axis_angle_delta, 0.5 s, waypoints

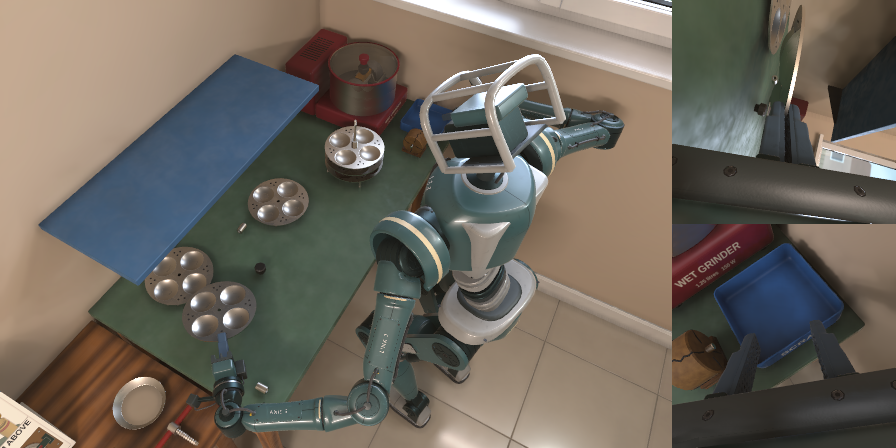R 392 -442 101, 71 -7 -70, -12 -99 -2, 51. L 284 591 81, 86 -48 -16, 14 -8 99, 3. Base. Camera -276 743 1242, 43 -41 -80, -70 -72 0

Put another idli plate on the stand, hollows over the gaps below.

right position: 0.0 0.0 0.0; rotation: -0.95 0.29 0.11 0.1
left position: 7.6 -17.0 6.4; rotation: -0.17 -0.32 -0.93 16.3; gripper: 0.0
base: 0.0 0.0 0.0
